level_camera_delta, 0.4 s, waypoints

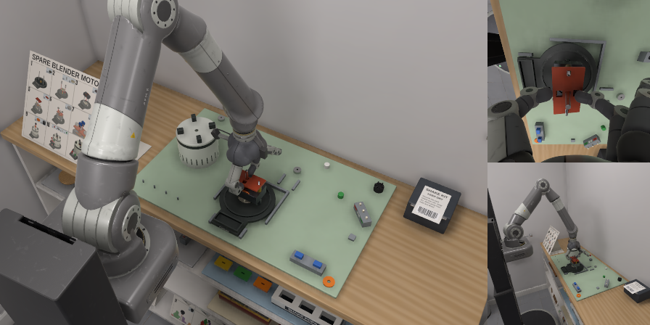R -13 1081 952, 2 100 2, 53 -3 85, 38, tips 0 -40 163, 30 124 157, 0 20 160, -30 125 157. Base. Camera 1197, -2 73 68, 100 2 0

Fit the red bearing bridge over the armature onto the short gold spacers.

R500500500500500500492t500500500i500501500m500492500r500500500
